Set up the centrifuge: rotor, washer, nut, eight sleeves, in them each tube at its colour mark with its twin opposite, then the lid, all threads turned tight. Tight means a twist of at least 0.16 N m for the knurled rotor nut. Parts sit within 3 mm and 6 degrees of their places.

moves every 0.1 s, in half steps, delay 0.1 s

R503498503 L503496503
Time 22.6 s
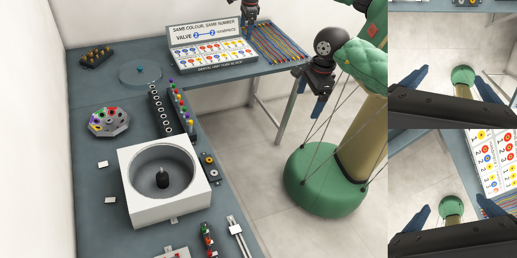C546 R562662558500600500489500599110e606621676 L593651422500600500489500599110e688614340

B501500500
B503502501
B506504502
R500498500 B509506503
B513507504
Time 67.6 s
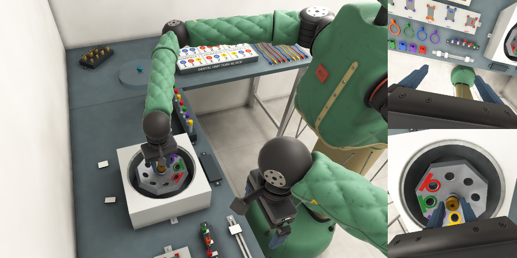C546 R475707397500600500413500451037e486645523 L541651322500600500469500595110e650614262

R500498502500390500500
R500498502500392500500e497490490
R502498504500390500500
R502496502498390500500
R502496502500390500500
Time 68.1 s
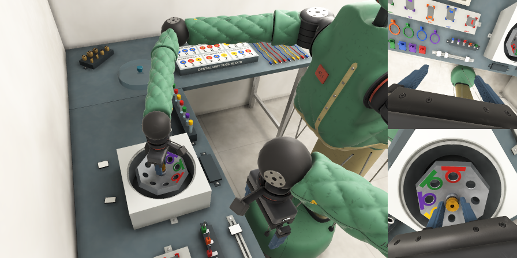C546 R475707397500600501490500400037e486642523 L541651322500600500468500595110e650615262

R502498504500392500500
R502496502500392500500
R500496502500390500500e499496490
R500496502500392500500
R502498502500392500500
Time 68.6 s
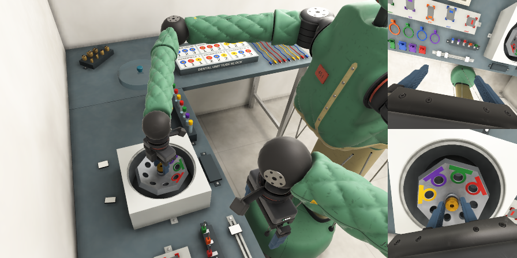C546 R475707397500600500578500438037e485640523 L541651322500600500468500595110e650614262

R502498502500388500500
R502496502498388500500e497492488
R500496504498392500500 Le488506501
R500498504500390500500
R502492502500392500500
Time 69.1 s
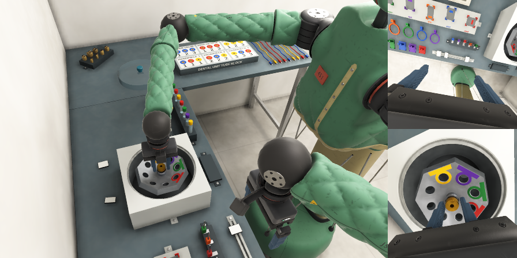C546 R475708397500600500595500532037e485637523 L541652322500600500468500595110e650615262

R504500502500390500500
R500498502500392500500
R500498502500392500500
R502498504500392500500
R502496504500388500500
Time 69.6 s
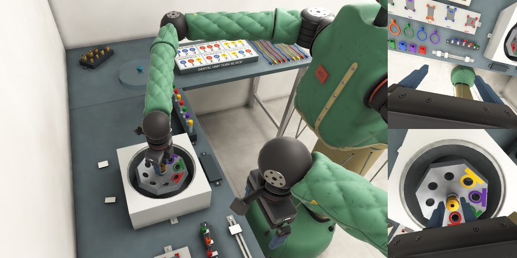C546 R475707397500600500526500596037e485636523 L541651322500600500468500595110e650614262

R502496502500390500500
R502496502500390500500
R502498502500390500500
R500498502500394500500e499500490
R500498502500406500500
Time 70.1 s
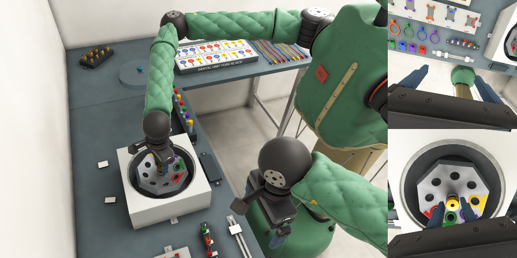C546 R475707397500600500433500574037e485635523 L541651322500600500469500595110e650614262

R502496502500424500500
R502498504500456500500
R502496504500484500500
hold
R502496502500500500463
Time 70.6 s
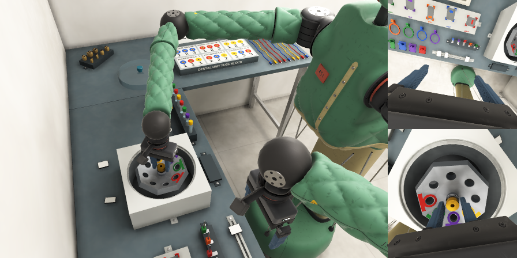C546 R475707397500600500404500528037e485634523 L541651322500600500468500595110e650614262

hold
hold
R502498502
R502498502498506500500
R502498502498530500500
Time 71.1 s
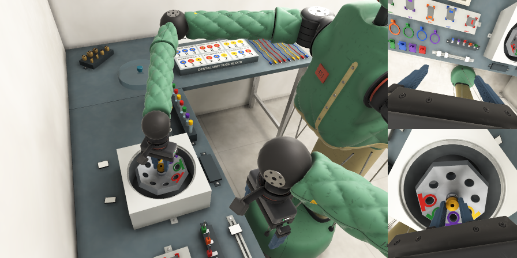C546 R475707397500600501404500528028e485634523 L541651322500600500469500595110e650614262

R502498502500558500500
R502498502500584500500e499508490
R502498502500600500500
R502498502500610500500
R502498502500608500500
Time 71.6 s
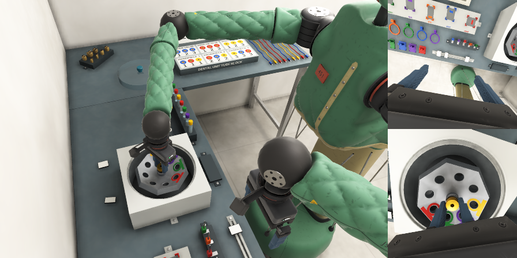C546 R475707397500600500442500581028e485635523 L541651322500600500468500595110e650614262

R502498502500610500500e499508490
R502498502500612500500
R502498502500610500500
R502498502500608500500
R502498502500608500500
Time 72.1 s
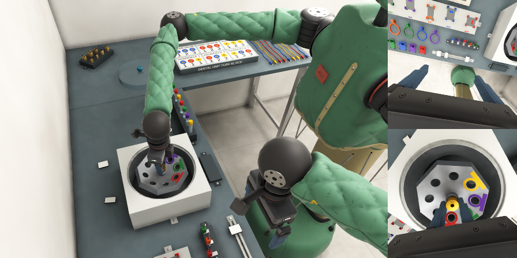C546 R475707397500600500527500596028e485636523 L541651322500600500468500595110e650614262

R502496502500612500500e499508488
R502496502500612500500
R502496502500608500500
R502496502500612500500
R502496502500610500500
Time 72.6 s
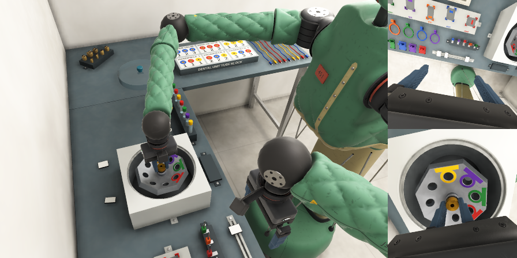C546 R475707397500600500595500530028e485638523 L541651322500600500469500595110e650614262

R502496502500608500500e499508488
R502496502500608500500
R502496502500610500500
R502496502500610500500
R502496502500612500500
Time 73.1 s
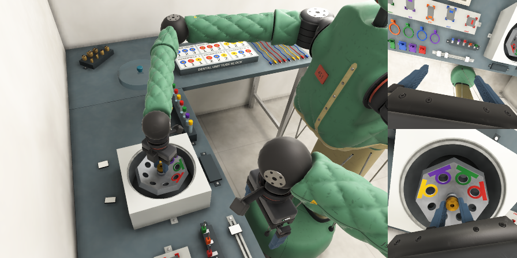C546 R475707397500600500577500437028e485639523 L541651322500600500468500595110e650615262

R502496502500610500500
R502496502500610500500
R502496502500610500500e499510488
R502496502500608500500
R502496502500612500500
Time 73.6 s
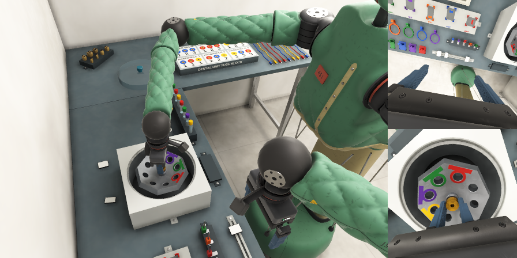C546 R475707397500600500489500401028e486642523 L541651322500600500469500595110e650615262

R502496502500612500500
R502496502500608500500
R502496502500594500500
R502496502500578500500
R502496502500544500500
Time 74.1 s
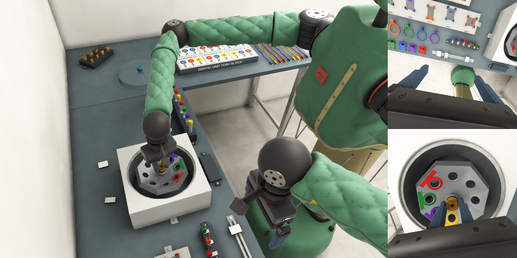C546 R475707397500600500409500459028e486645523 L541651322500600500469500595110e650615262

R502496502500516500500
hold
hold
R502496502500500500510
R502496502500500500509
